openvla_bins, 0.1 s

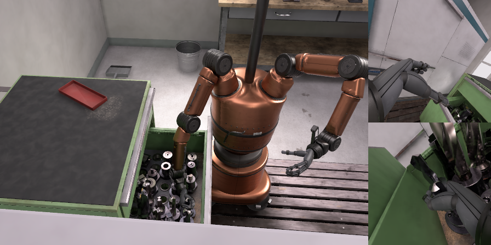R 59 430 1531, 83 47 -30, -55 73 -40, 0, tips 27 52 85, 15 29 56, 4 30 55, -9 33 57. L 397 151 1191, -98 10 17, 7 -62 78, 81, tips 13 10 103, 18 -89 104, 3 -89 105, -11 -90 102. Camera 1488, 0 -71 -70

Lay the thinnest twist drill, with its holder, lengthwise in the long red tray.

128 128 128 128 128 128 0 128 128 128 128 128 128 128 128 128 128 128 127 128 128 128 128 128 128 255 128 128 128 128 128 128 128 128 128 128 128 128
